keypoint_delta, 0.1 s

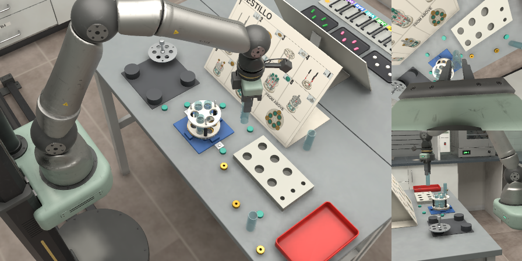R 136 949 778, 1 100 -1, 9 -1 -100, 25. Base. Camera 2004, 0 81 59, 100 0 0

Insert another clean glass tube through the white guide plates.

R458482518497501493500501506 B500500500
